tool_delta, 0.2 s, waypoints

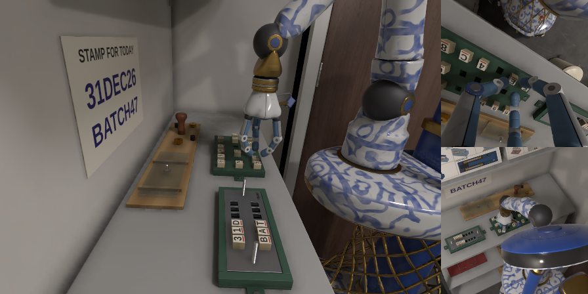R 106 252 567, 0 100 -1, 1 -1 -100, 23, tips 0 -20 147, 16 10 146, -17 10 146. Base. Camera 307, 2 40 91, 100 -5 0

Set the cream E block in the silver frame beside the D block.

R500500505501500500501t500500500i500500500m500500500 B500500500
